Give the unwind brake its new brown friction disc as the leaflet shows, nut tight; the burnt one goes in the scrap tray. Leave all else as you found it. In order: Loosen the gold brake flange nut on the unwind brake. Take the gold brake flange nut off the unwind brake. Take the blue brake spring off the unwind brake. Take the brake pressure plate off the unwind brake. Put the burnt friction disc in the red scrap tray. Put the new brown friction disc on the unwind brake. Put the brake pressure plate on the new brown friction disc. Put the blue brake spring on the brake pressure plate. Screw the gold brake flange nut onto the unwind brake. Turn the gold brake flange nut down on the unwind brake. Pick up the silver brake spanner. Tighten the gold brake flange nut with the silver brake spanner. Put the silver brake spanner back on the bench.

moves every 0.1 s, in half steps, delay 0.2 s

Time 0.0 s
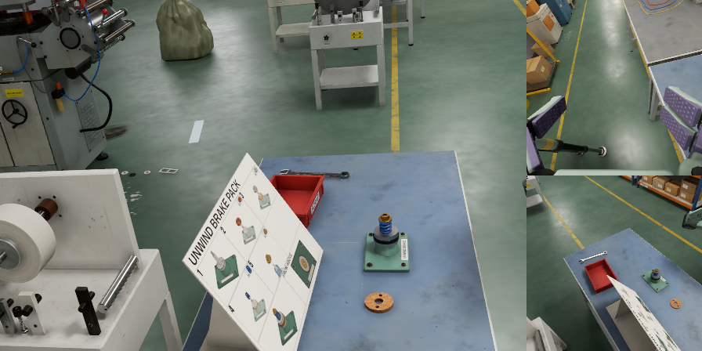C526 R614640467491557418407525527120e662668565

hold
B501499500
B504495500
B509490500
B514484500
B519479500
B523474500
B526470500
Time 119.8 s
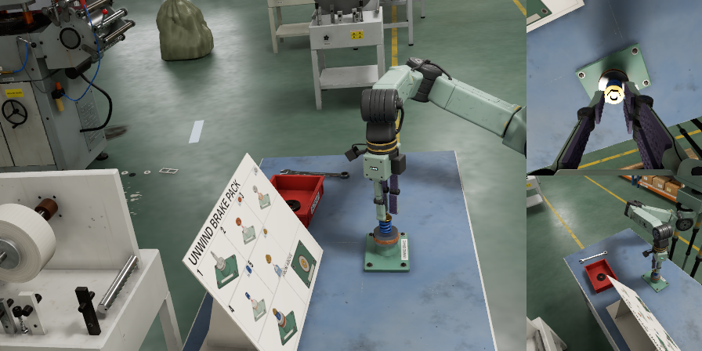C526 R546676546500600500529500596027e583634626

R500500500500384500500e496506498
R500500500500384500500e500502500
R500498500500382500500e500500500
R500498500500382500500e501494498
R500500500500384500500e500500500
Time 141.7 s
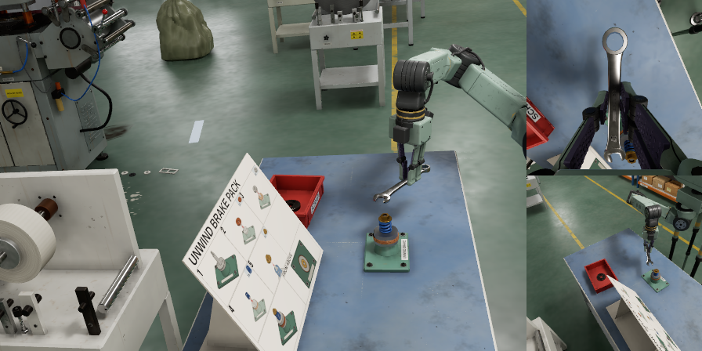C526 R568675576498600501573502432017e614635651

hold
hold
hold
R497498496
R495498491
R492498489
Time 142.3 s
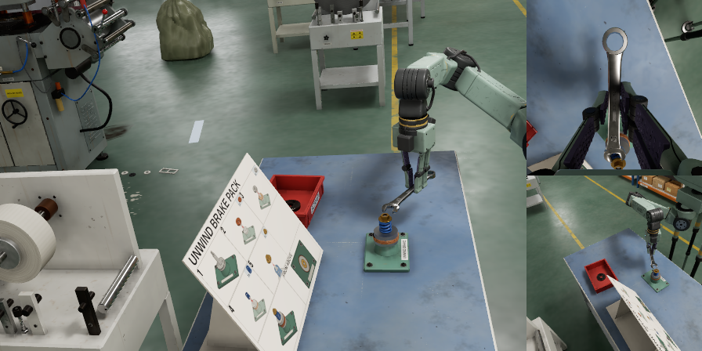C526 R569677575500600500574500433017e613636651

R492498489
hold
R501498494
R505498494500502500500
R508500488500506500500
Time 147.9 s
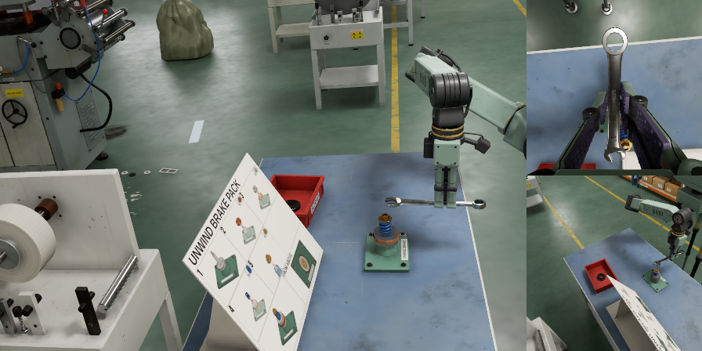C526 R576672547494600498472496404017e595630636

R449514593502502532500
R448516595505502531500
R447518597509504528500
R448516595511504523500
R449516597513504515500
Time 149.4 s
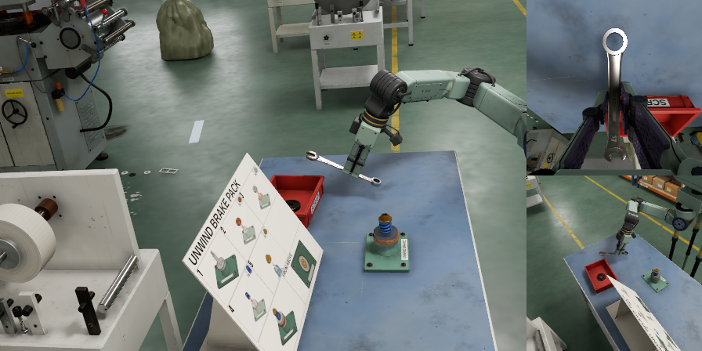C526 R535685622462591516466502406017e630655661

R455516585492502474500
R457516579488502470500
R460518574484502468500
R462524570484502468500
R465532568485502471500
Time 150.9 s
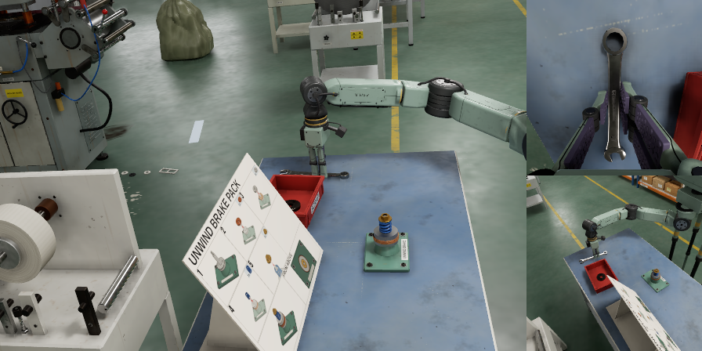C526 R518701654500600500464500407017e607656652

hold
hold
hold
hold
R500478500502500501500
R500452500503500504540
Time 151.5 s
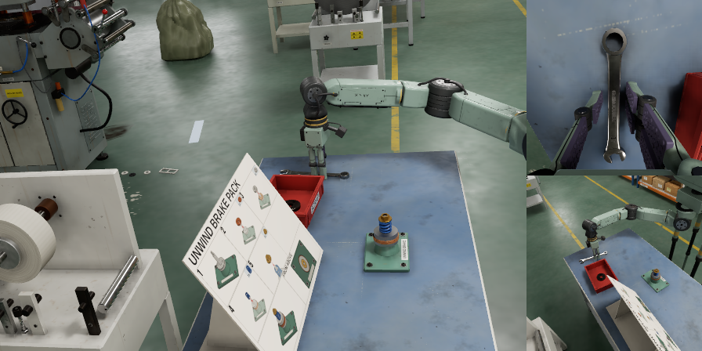C526 R518702654500600500464500407032e607656652

R507424495509500513540
R516412490515500525540e556470522
R527408486520500532540e571472527
R534414481520500532540e576478526
R538418476520500532534
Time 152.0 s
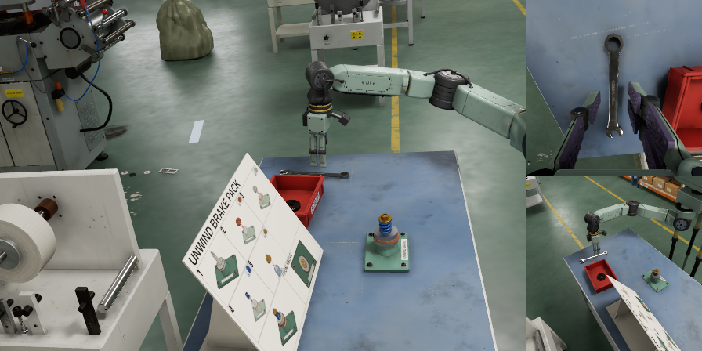C526 R520685653487599508464502407047e616649656

R535420477517500528500
R528436483512500521500
R519456487507500512500
R510478494504500506500
R504490497
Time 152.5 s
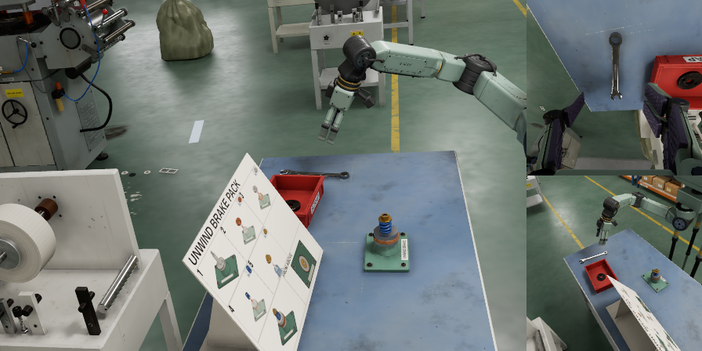C526 R529666648463590523462508408085e632644659

hold
hold
R500502500
hold
hold
hold
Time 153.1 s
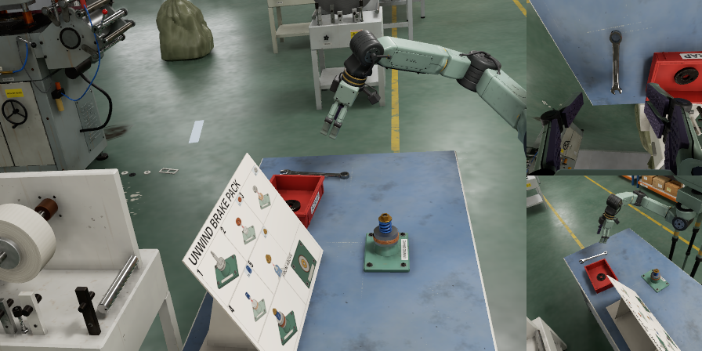C526 R530664647462589523462508408085e632643659

hold
hold
hold
hold
hold
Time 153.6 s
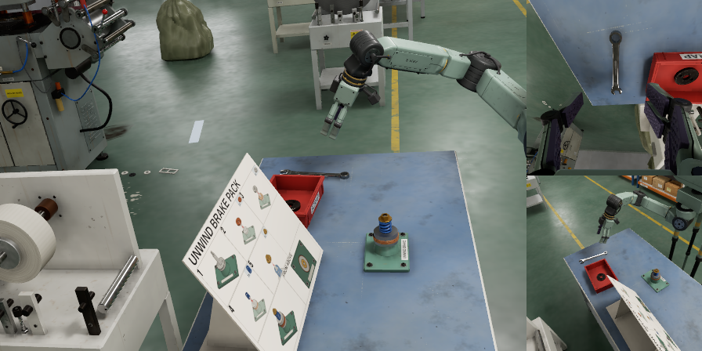C526 R530664647462589523462508408085e632643659

hold
hold
hold
hold
hold
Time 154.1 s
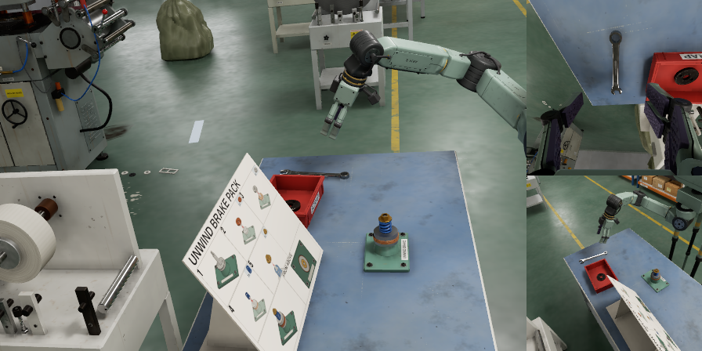C526 R530664647462589523462508408085e632643659

done
